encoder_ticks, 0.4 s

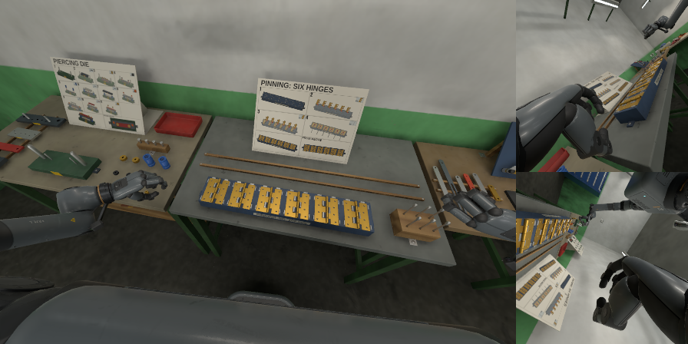R joints -38 55 16 95 -17 73 -5, 408 -436 269, 95 29 -11, -25 93 27, 7, tips 17 29 108, 25 63 109, 6 44 75, -13 40 67. L joints 12 89 -70 91 28 57 27, 438 369 95, 37 -52 -77, -45 63 -64, 15, tips 17 -24 108, 26 -68 109, 6 -44 75, -13 -40 67. Torso joints 781. Base. Head 6 54. Camera 123 7 677, 59 6 -81, 10 -99 0
1619,2679,2233,3123,1856,2874,1987,7,17,29,108,25,63,109,6,44,75,-13,40,67,2181,3056,1250,3082,2372,2700,2353,15,17,-24,108,26,-68,109,6,-44,75,-13,-40,67,781,0,0,2048,2113,2661

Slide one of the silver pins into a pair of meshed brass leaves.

1584,2671,2267,3111,1884,2881,1933,7,18,30,107,25,63,109,6,44,75,-13,40,66,2182,3055,1249,3080,2372,2699,2353,16,17,-24,109,26,-68,109,6,-44,74,-13,-40,67,782,0,0,2048,2115,2661
